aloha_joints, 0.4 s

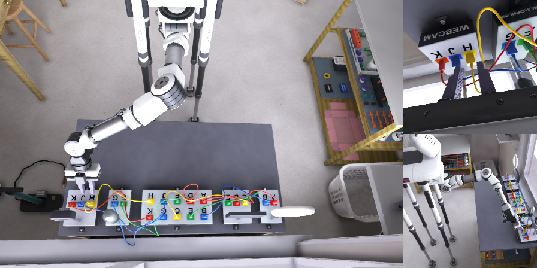R joints 2 106 119 84 -75 -59 -90, 815 -360 894, 53 -3 -85, 8 100 1, 26. Torso joints 664. Base. Camera 1049 -52 1980, -38 13 -92, 8 99 10
[0.027, 1.857, 2.081, 1.475, -1.307, -1.038, -1.571, 0.23, 0.664, 0.000, 0.000, 0.000]

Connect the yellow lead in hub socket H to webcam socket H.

[-0.073, 1.891, 1.884, 1.728, -1.263, -1.243, -1.678, 0.23, 0.664, 0.000, 0.000, 0.000]
